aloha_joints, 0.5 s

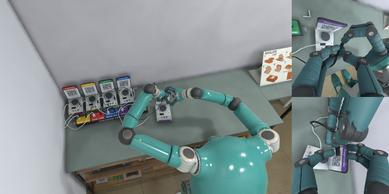R joints 90 21 -46 94 -131 63 -115, 546 204 245, 45 70 -55, 76 1 64, 25, tips 0 -22 129, 12 20 131, -12 20 131. L joints 97 87 -61 104 -64 67 -54, 521 219 263, 24 -49 -84, -14 -87 47, 0, tips 0 4 144, 12 -9 147, -12 -1 145. Torso joints 436. Base. Camera -256 503 1388, 58 -12 -80, -21 -98 -1
[1.700, 1.525, -1.070, 1.824, -1.112, 1.175, -0.943, 0.00, 0.000, 0.004, 0.144, 0.012, -0.009, 0.147, -0.012, -0.001, 0.145, 1.579, 0.360, -0.811, 1.636, -2.286, 1.102, -2.008, 0.20, 0.000, -0.022, 0.129, 0.012, 0.020, 0.131, -0.012, 0.020, 0.131, 0.436, 0.000, 0.000, 0.000]

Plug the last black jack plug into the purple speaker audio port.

[1.768, 1.403, -1.121, 1.882, -1.321, 1.265, -0.950, 0.00, 0.000, -0.014, 0.134, 0.012, 0.008, 0.139, -0.012, 0.012, 0.138, 1.475, 0.513, -0.762, 1.785, -2.224, 1.106, -2.057, 0.20, 0.000, -0.023, 0.129, 0.012, 0.020, 0.131, -0.012, 0.020, 0.131, 0.436, 0.000, 0.000, 0.000]
